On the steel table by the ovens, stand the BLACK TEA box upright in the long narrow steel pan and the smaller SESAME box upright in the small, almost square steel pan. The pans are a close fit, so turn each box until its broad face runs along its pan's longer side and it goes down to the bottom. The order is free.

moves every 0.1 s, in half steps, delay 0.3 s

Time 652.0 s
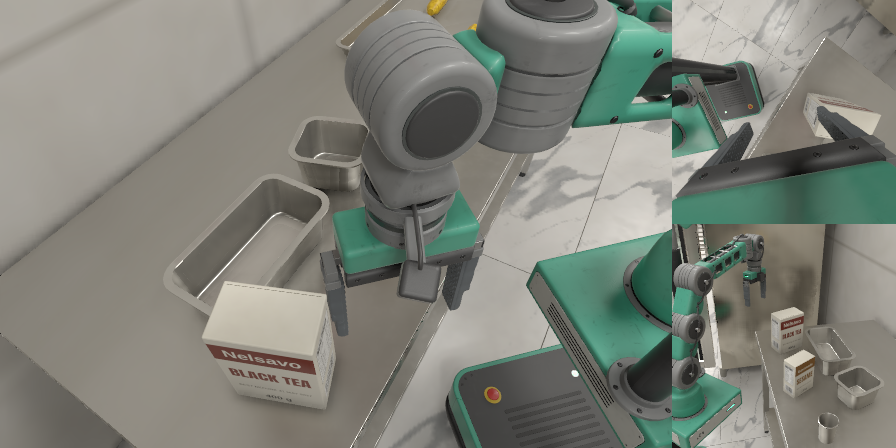C550 R510607308500600500403500477110e598553335

hold
R493500504500494500500
R479500508500486500500
R460504514500472502500
R441510520500456502500
R430516525500448502500
R426522526498444502500
R428528525499444504500
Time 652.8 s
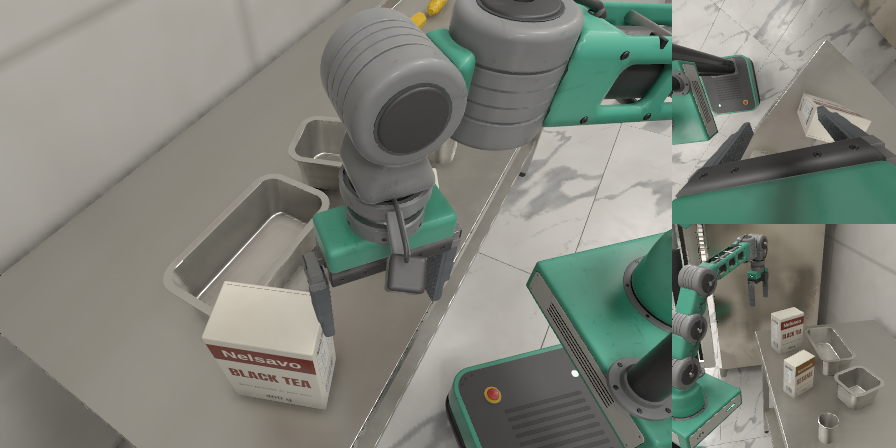C550 R505608310499600500407499464110e595554335

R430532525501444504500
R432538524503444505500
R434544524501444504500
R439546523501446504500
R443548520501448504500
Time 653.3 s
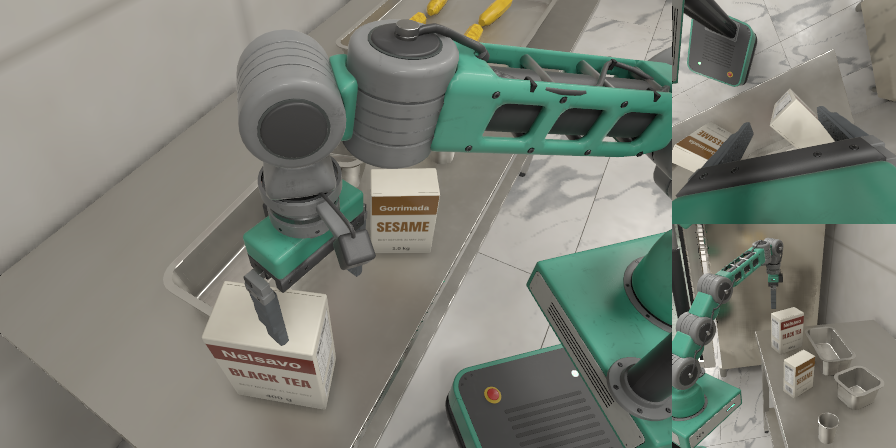C550 R487614316498600499435498424110e578566334

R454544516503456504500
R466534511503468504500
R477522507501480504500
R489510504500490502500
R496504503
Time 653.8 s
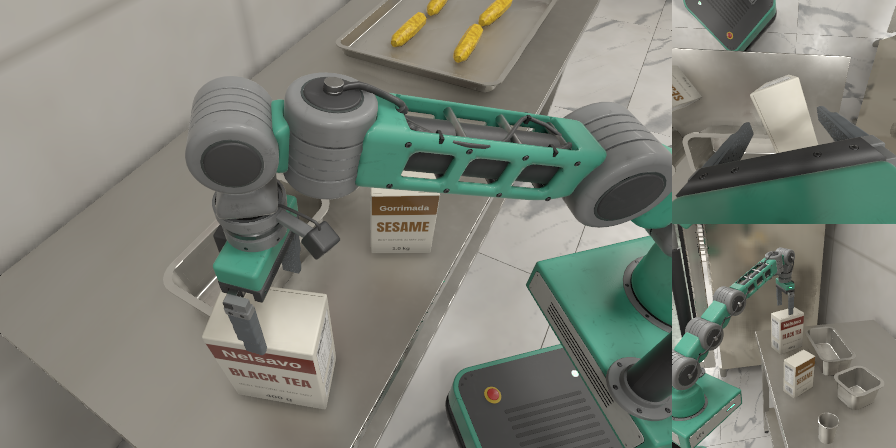C550 R472626321496600499477498403110e563584335

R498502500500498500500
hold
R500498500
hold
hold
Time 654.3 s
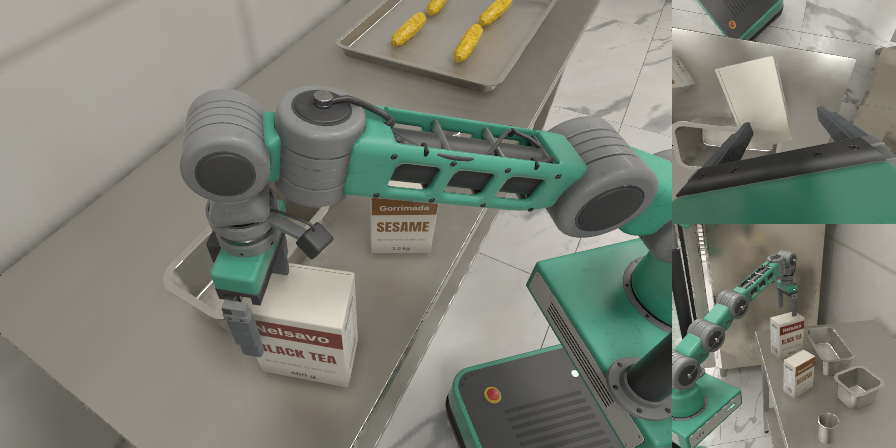C550 R470628322495600499482498402110e562586335

R508490509
R518482517502502498500
R533478532501502496500
R541486540501502494500
R536500535501502494500
R525514523
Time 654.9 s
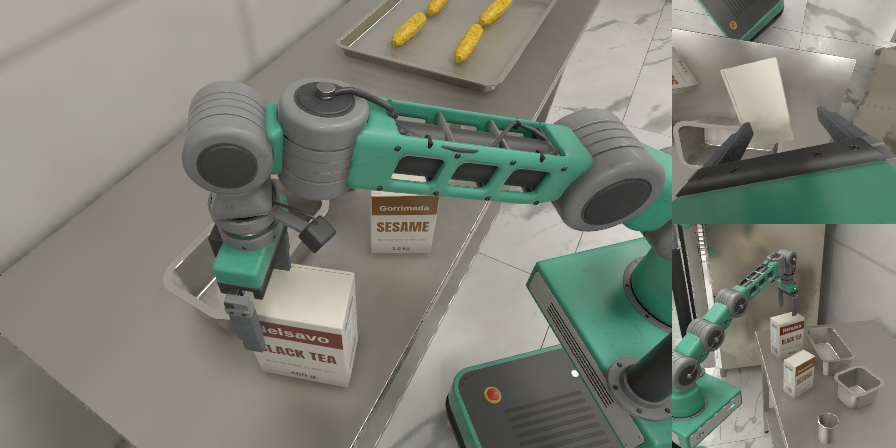C550 R472626324495600499481499402110e564583336

R512518510501500496500
R505508505
R502504502
hold
hold
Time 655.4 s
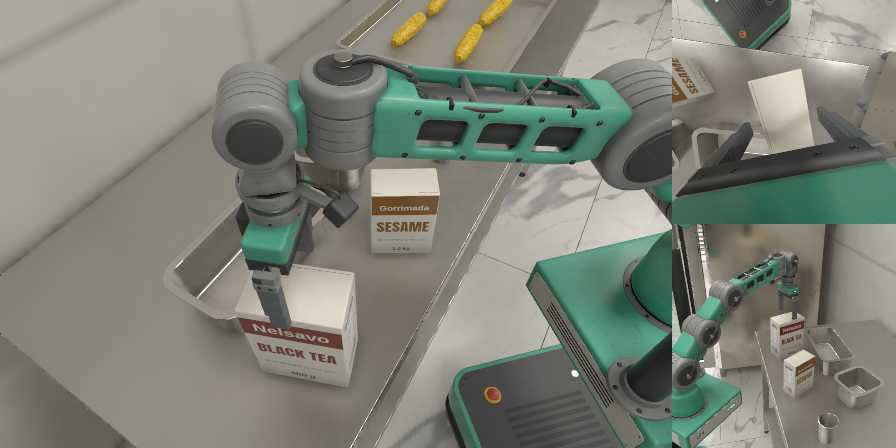C550 R479627331500600500480500402110e571573340

hold
hold
R498512500
R498528498500502500500
R498550500
R500566500
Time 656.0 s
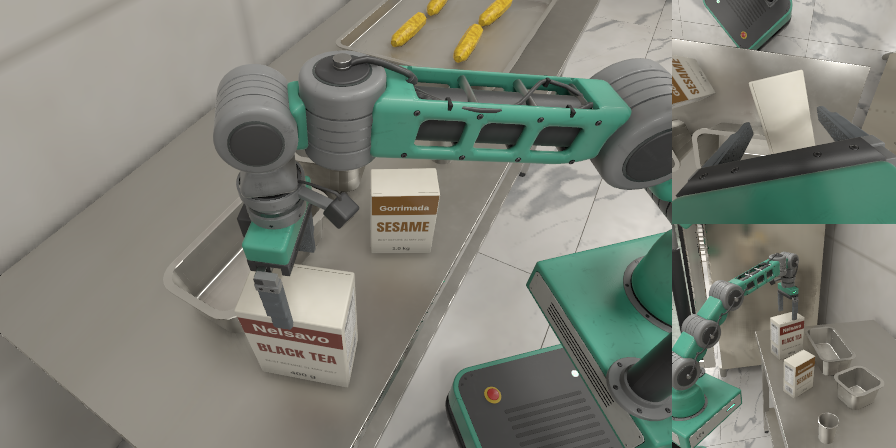C550 R479628331500600500480500402110e571573340

R502570500
R502564500
R500544500
R500526500
R500510500
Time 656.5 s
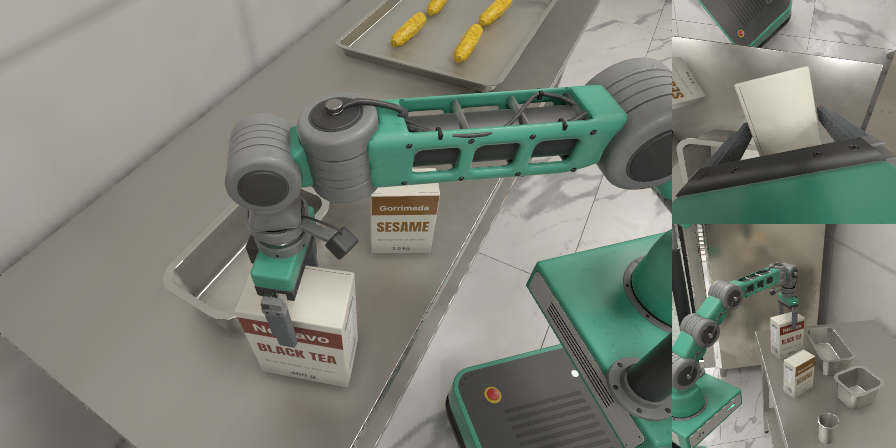C550 R479642331501600500479500402110e571573340

R500504500
hold
hold
hold
R502500500500500500466
hold
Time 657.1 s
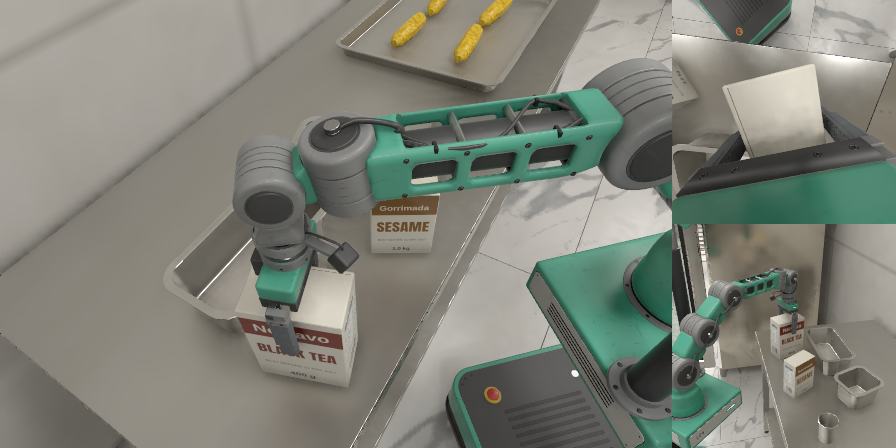C550 R479647331500600500479500402110e571573340

hold
hold
hold
hold
hold
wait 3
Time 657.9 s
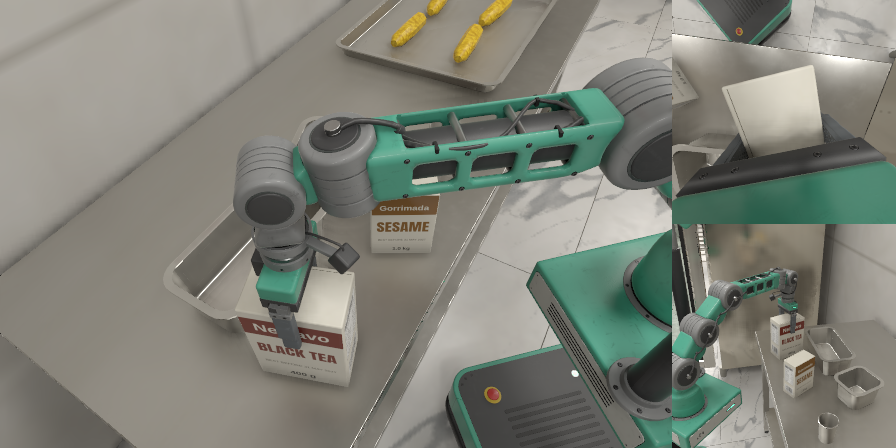C550 R479647331500600500479500402088e571573340

R500480500
R500458500
R498422502498496502500
R503396504498490502500
R512384510501480504500
R524388517501470506500
R539398531500466508500
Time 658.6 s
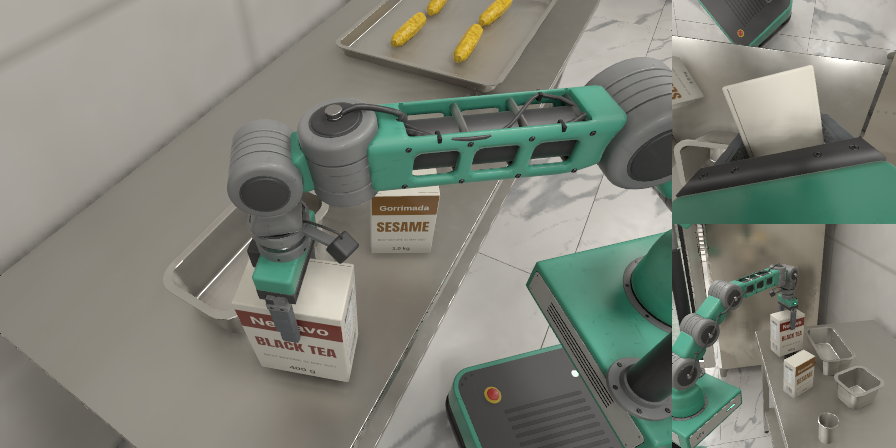C550 R479637331500600500481500402088e572572340

R551406540500466508500
R561418549501466506500
R566428560503464505500
R566438572505464505500
R563444579506464507500
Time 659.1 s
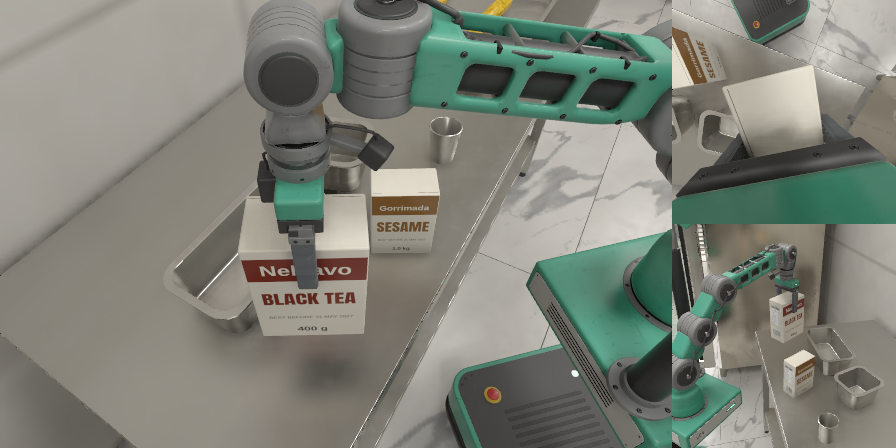C550 R486613336495600500505500400088e581563342

R548454592505466505500
R527464601507466505500
R490474600507466505500
R454484595509466504500
R425496581509466504500
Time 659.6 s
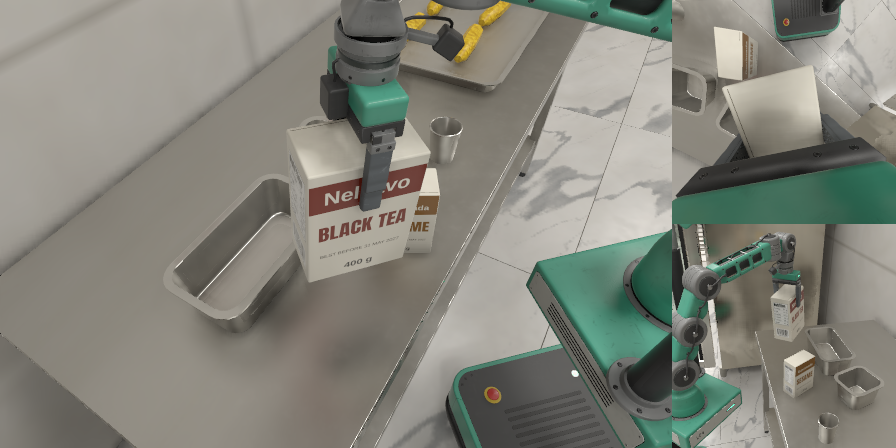C550 R502598357489599501539506408088e600551350

R406504571509466506500
R401518555508466507500
R399530546508466509500
R409550533510468510500
R424560526510470510500
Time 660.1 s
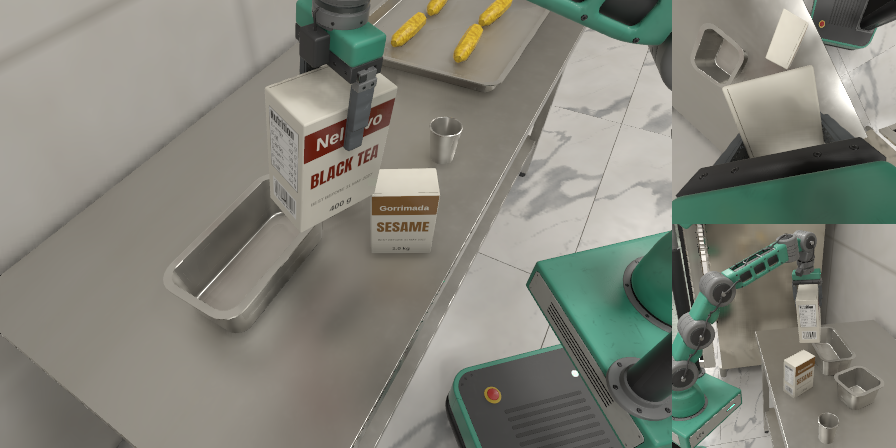C550 R490596377485599504562513423088e586560356

R452554514508476507500
R473546506504482501500
R490530500502490498500
R498518498500496498500
R500504498500498500500
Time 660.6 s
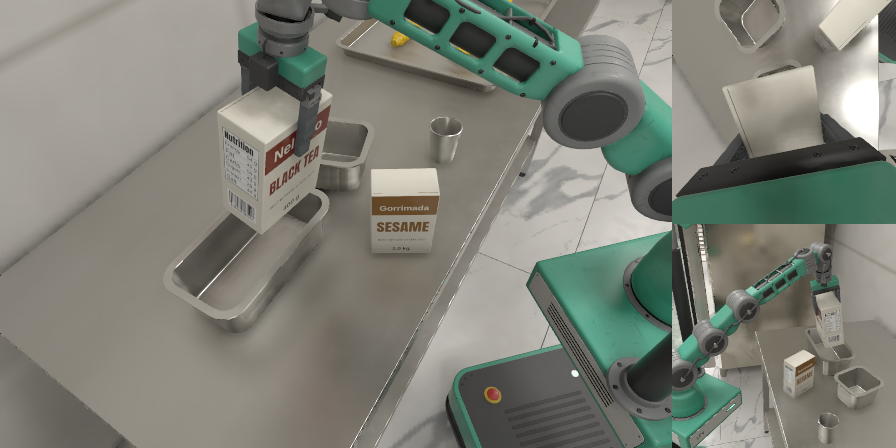C550 R470608385478597506580522443088e569578361

hold
hold
R502496498
hold
hold
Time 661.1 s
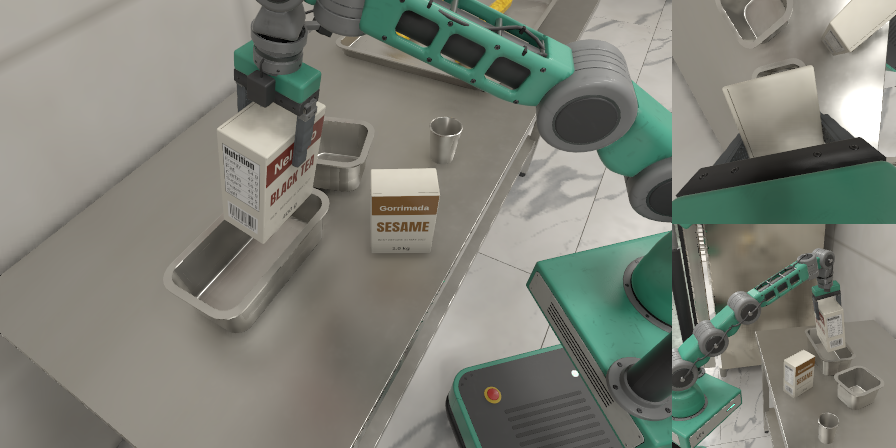C550 R469613385479598506583521448088e568579362

hold
hold
hold
hold
hold
R498510502500500498500
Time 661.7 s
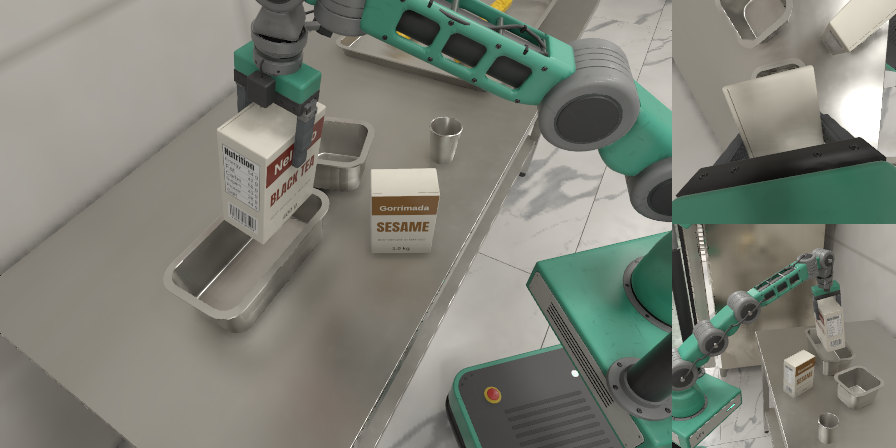C550 R469613385479598506583521448088e568579362

R495530503499500496500
R489562504498500492500
R487586505498500490500
R486602503498500490500
R488596502498500490500
R492580502498500492500
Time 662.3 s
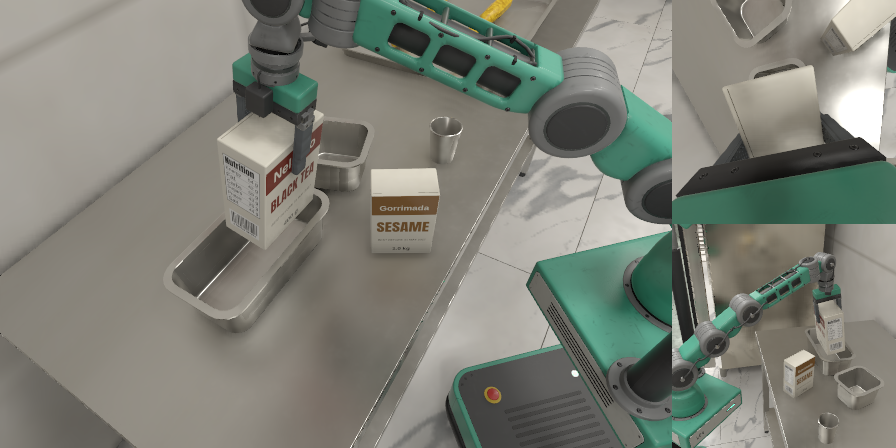C550 R467619386482598505583518448088e565583362

R494562501
R496536501500500498500
R500520502
R502506498
R502500500
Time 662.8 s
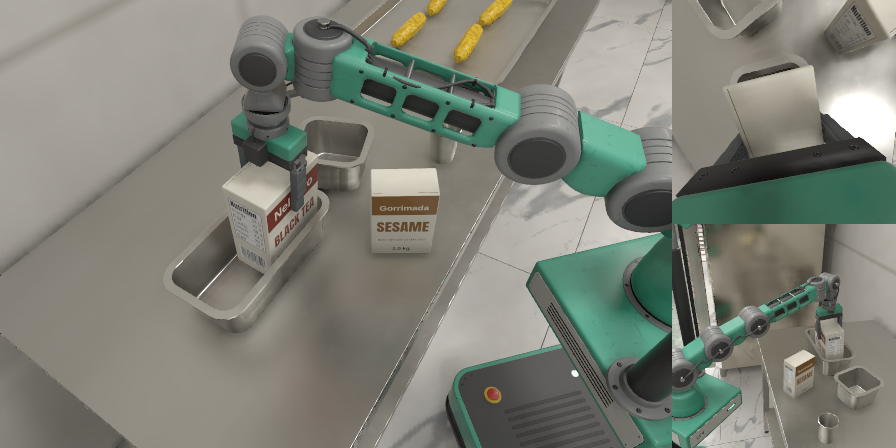C550 R464642386489599504584511448088e560596365

hold
hold
hold
hold
R500500500498500500522
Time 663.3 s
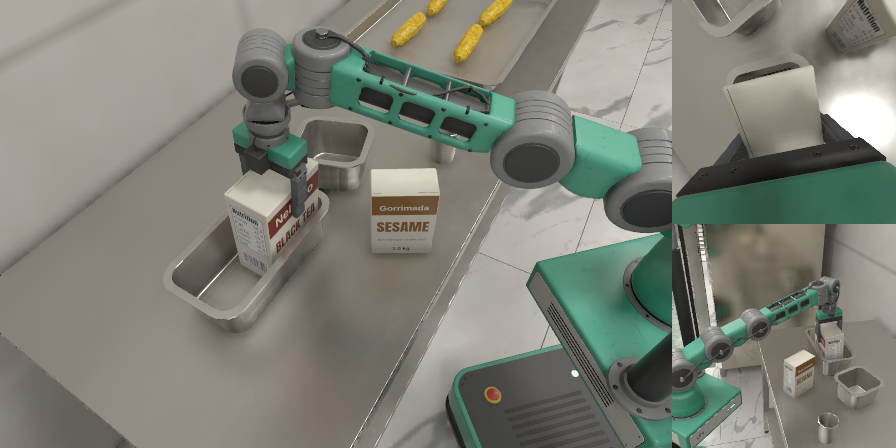C550 R464645386490599504584510447088e559598366

hold
hold
hold
hold
hold
hold
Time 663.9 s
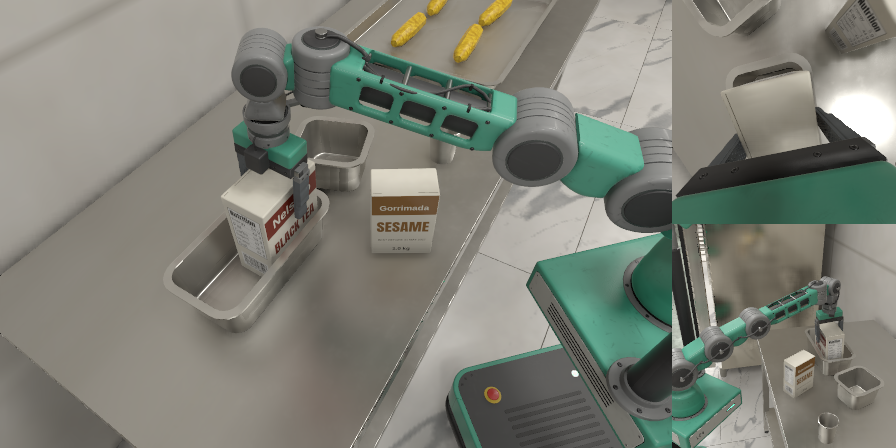C550 R464645386490599503584510447103e560597365

hold
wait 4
R496492503503500504500
R496480503504500507500
R495462505502500508500
R497446505502500508500
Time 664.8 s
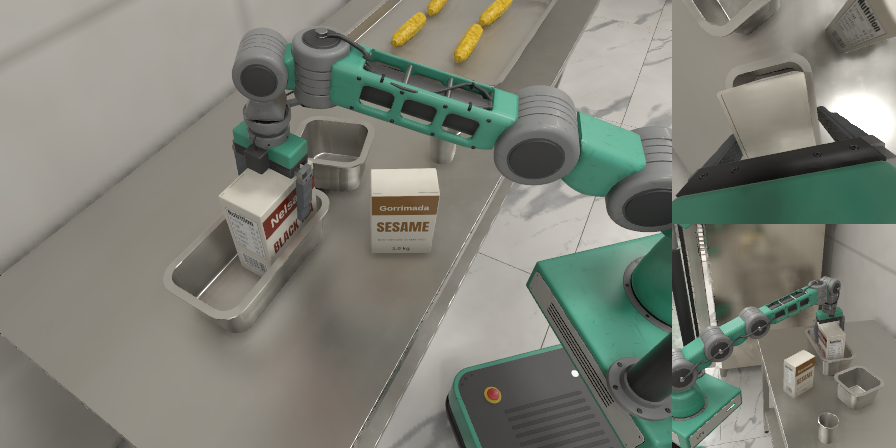C550 R464644386489599503584511447110e560597366

R498432502502500508500
R500428502500504508500
R516438501497512507500e537416474
R538452504495520505500e552406483
R553466507495526503500e562412493
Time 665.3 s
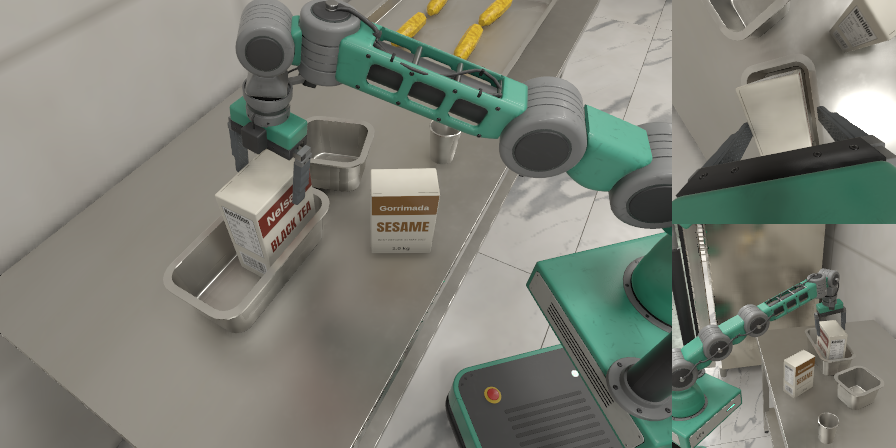C550 R463633388483598505583517447110e561593366

R568478510493532504500e580408493
R583486505491536504500e596404488
R593492503489538506500e601416487
R593500505489538506500
R593508505489538504500
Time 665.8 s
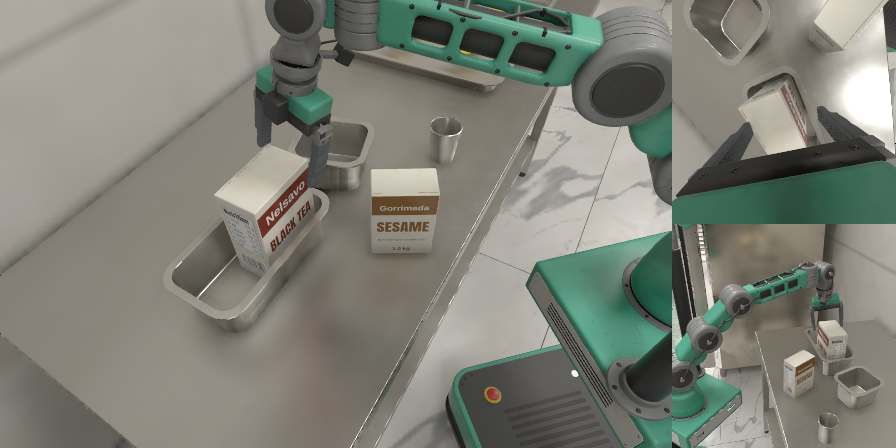C550 R477623389479598504567517428110e581565361

R591508506489538504500
R589516508487538505500
R587522506487536505500
R587526506486536503500
R585530505488536502500
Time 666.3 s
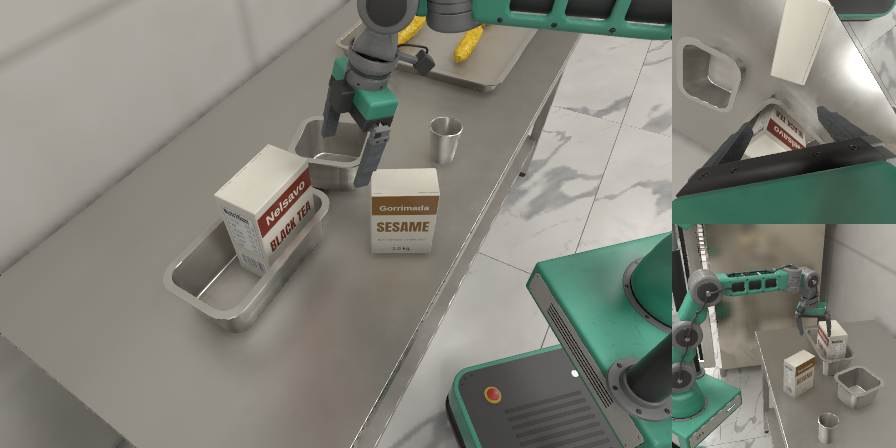C550 R500625390474596502538512408110e605551357

R579534506489536504500
R573534505489534504500
R556530505490526502500
R538522504494518501500
R521514502498510498500
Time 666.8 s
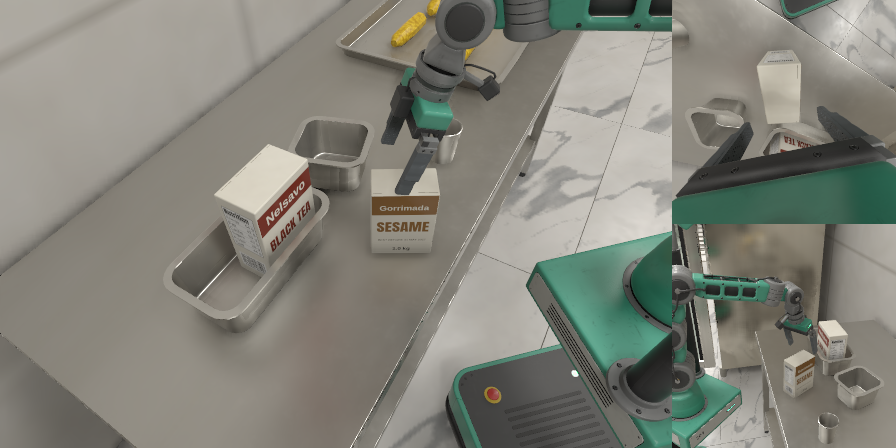C550 R519632392470595501509504401110e620547352

R513506501
R504502501500502500500
hold
hold
R496512499500500500484
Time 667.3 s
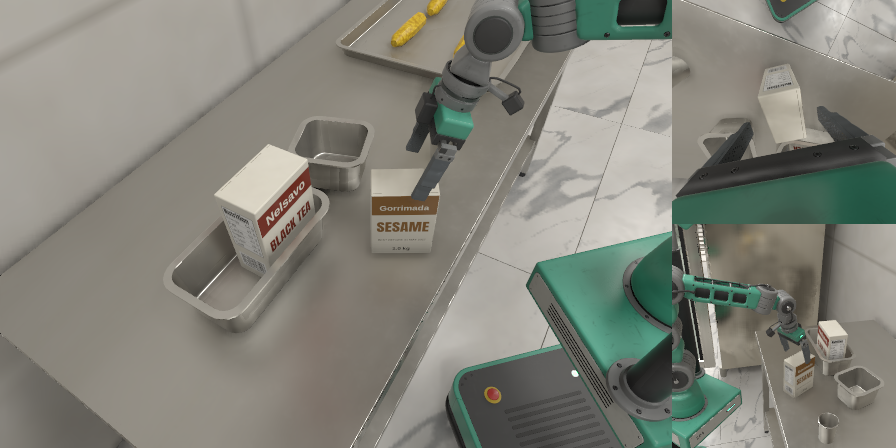C550 R527636392469595501497500400110e626547349

R490526500
R484550499
R478566501
R478572501500500500500
R478566501
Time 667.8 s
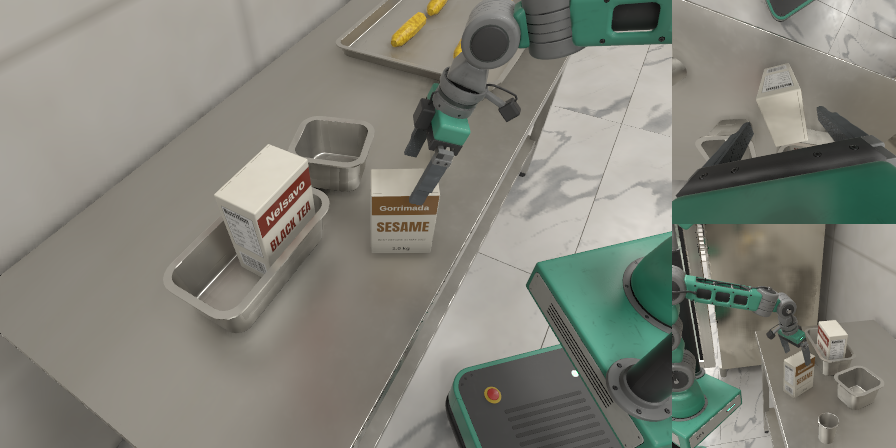C550 R525640392469595501497500400105e625547349

R484548499
R490528500
R498512500
hold
hold
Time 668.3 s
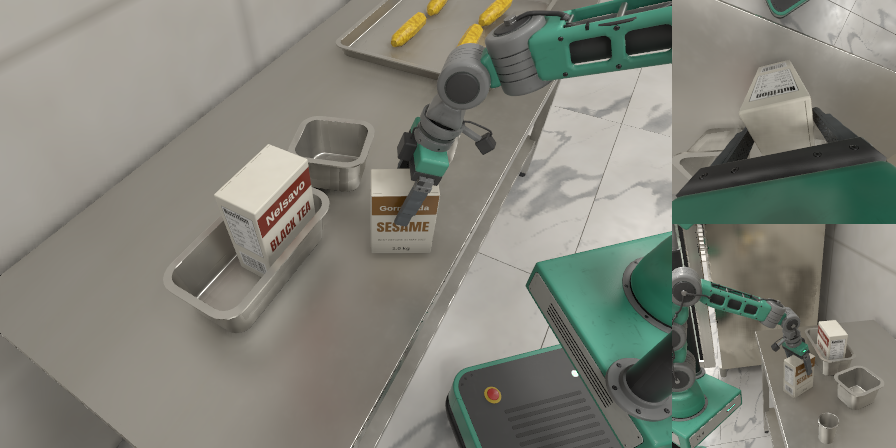C550 R520655392469595501497500400094e616549354

hold
R500500500500500500462
hold
hold
hold
hold
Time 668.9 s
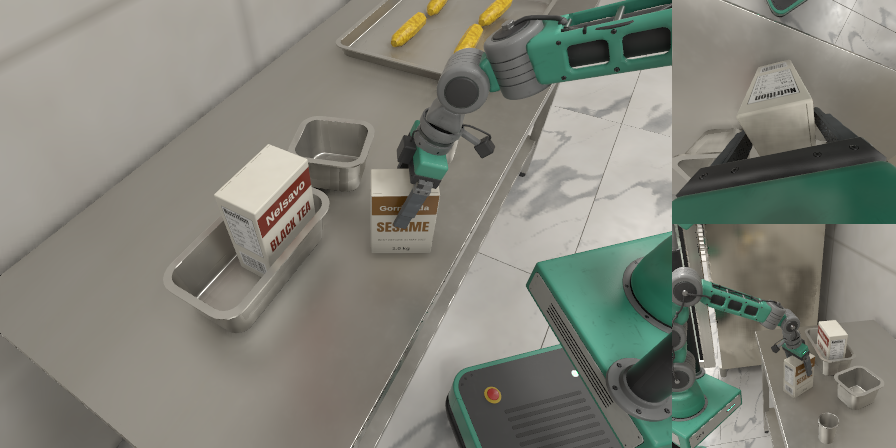C550 R520656392469595501497500400094e615549354

hold
hold
hold
hold
hold
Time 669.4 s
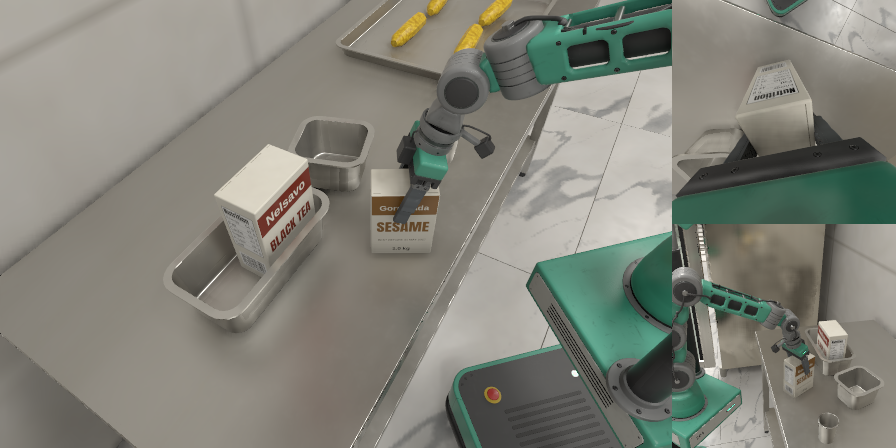C550 R520656392469595501497500400070e615549354

hold
R500482502
R500460502
R496422503
R495396505500502502500
R489382517501504504500
R480386533501508504500
R466406554501508504500
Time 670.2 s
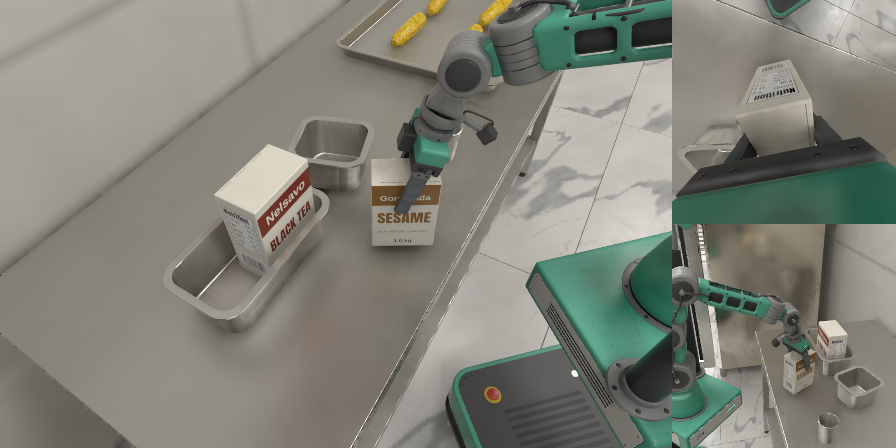C550 R520647392470595501496500400070e617549353

R455424571503510504500
R448444582503510505500
R446456585503510505500
R445470589503508504500
R444478593503508504500
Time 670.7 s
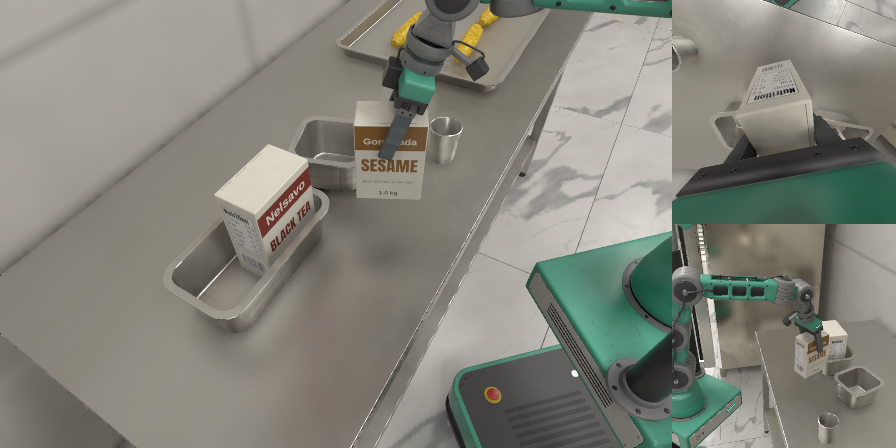C550 R511624407469595504489500401070e613549358

R444486593503510505500
R444490593503510505500
R447498587503510504500
R451506580503508504500
R460508563501506504500
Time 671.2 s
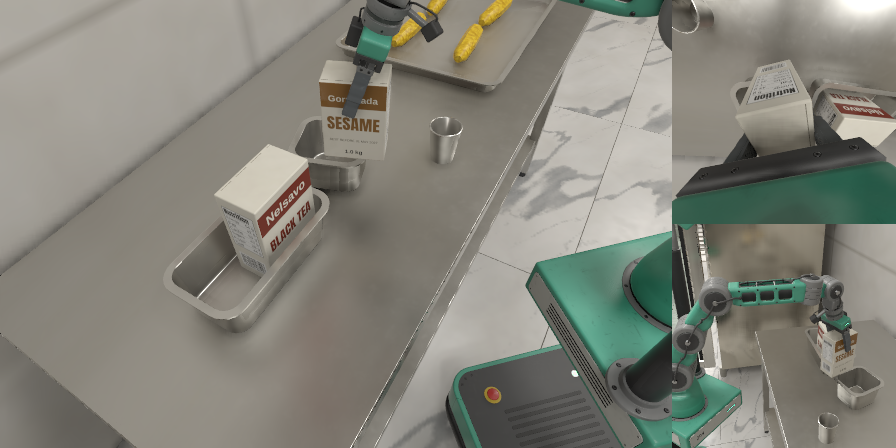C550 R499620427467594507482501402070e599557370

R473506545501504504500
R485502528
R493496514
hold
hold
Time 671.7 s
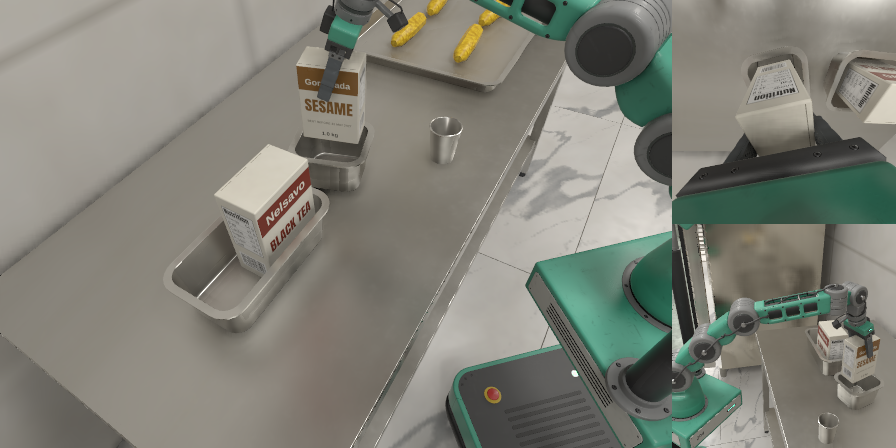C550 R488624445467594510476502403070e585575386

hold
hold
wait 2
R503492495
hold
hold
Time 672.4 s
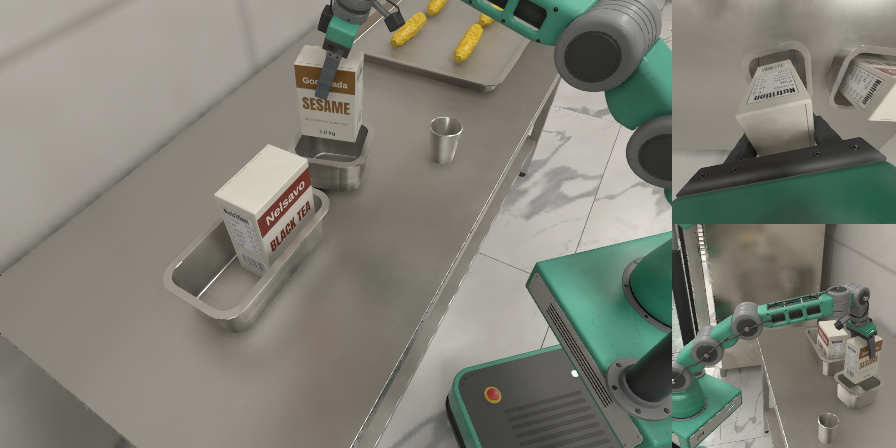C550 R488624445466594510476502403070e584577388

R504494499
hold
hold
R502508498500502498500
R498526500497502496500
R496554501497500495500
